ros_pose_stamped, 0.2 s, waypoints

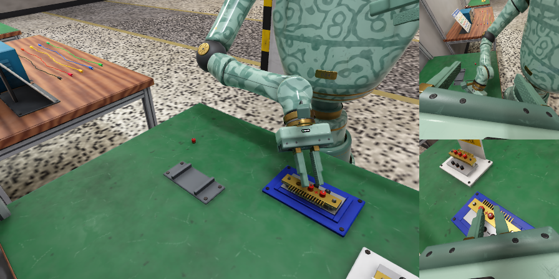R 506 48 63, 64 42 -64, 54 -84 -1, 20. L 376 107 374, -22 -89 -40, -88 35 -30, 110. Camera 977 81 489, -70 -42 -58, -48 88 -6
right_pose: {position: {x: 0.5060, y: 0.0477, z: 0.0627}, orientation: {x: -0.868, y: -0.256, z: -0.408, w: 0.124}}
right_gripper: {position: 0.0201}
left_pose: {position: {x: 0.3757, y: 0.1074, z: 0.3742}, orientation: {x: 0.397, y: -0.735, z: 0.406, w: 0.371}}
left_gripper: {position: 0.1100}

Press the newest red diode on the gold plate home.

right_pose: {position: {x: 0.5064, y: 0.0478, z: 0.0712}, orientation: {x: -0.868, y: -0.258, z: -0.407, w: 0.120}}
right_gripper: {position: 0.0001}
left_pose: {position: {x: 0.3757, y: 0.1073, z: 0.3742}, orientation: {x: 0.397, y: -0.735, z: 0.406, w: 0.371}}
